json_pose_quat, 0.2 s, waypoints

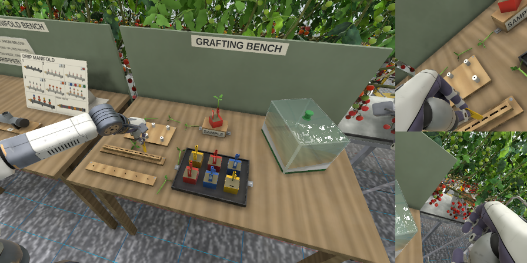R 550 -376 344, 35 -19 -92, 81 -43 40, 16, tips 17 25 107, 17 69 108, 6 43 74, -10 40 66, -22 39 60. L 547 360 124, 0 0 -100, -100 -1 0, 0, tips 15 -41 125, 16 -54 126, 7 -44 66, -10 -41 59, -21 -41 54. Base. Head 15 45. Camera 129 21 665, 68 18 -71, 26 -97 0
{"right": {"position": [0.550, -0.376, 0.344], "rotation": [0.175, 0.841, 0.502, 0.102], "gripper": 0.016, "thumb": [0.017, 0.025, 0.107], "index": [0.017, 0.069, 0.108], "middle": [0.006, 0.043, 0.074], "ring": [-0.010, 0.040, 0.066], "little": [-0.022, 0.039, 0.060]}, "left": {"position": [0.547, 0.360, 0.124], "rotation": [0.001, 0.710, -0.705, 0.000], "gripper": 0.000, "thumb": [0.015, -0.041, 0.125], "index": [0.016, -0.054, 0.126], "middle": [0.007, -0.044, 0.066], "ring": [-0.010, -0.041, 0.059], "little": [-0.021, -0.041, 0.054]}, "base": [0.000, 0.000, 0.000], "head": [0.258, 0.784]}

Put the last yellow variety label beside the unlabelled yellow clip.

{"right": {"position": [0.549, -0.376, 0.344], "index": [0.017, 0.068, 0.108], "little": [-0.021, 0.039, 0.060]}, "left": {"position": [0.542, 0.333, 0.154], "rotation": [0.014, 0.713, -0.701, -0.011], "thumb": [0.016, -0.048, 0.122], "index": [0.017, -0.047, 0.123], "ring": [-0.010, -0.041, 0.060]}}
